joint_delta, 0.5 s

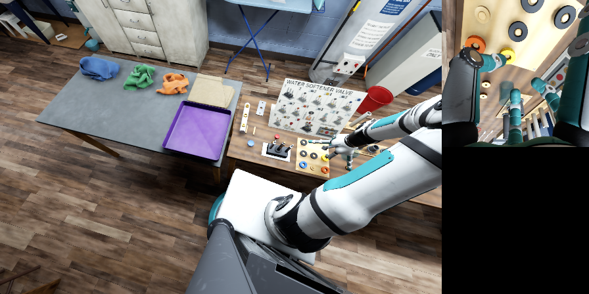R joints 27 29 120 0 20 -5, 497 -219 931, 16 -8 -98, 92 -36 17, 52, tips 0 -34 147, 110 -36 132, 20 28 146, -20 27 146, -110 -36 132. Torso joints 752. Base. Camera -4 208 1674, 37 15 -92, 38 -93 0

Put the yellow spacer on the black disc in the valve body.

R527637365498594540501i503499496m500500500r500500500l497499496 B500500500
